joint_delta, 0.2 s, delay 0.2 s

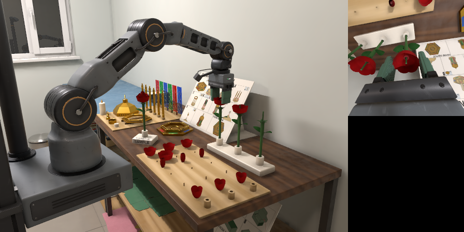R joints 0 48 59 0 73 8, 649 -1 222, 0 0 -100, 13 99 0, 56. Torso joints 586. Base. Camera -167 -760 476, 58 76 -28, 79 -61 -2

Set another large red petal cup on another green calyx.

R501504511500484499513 B500500500
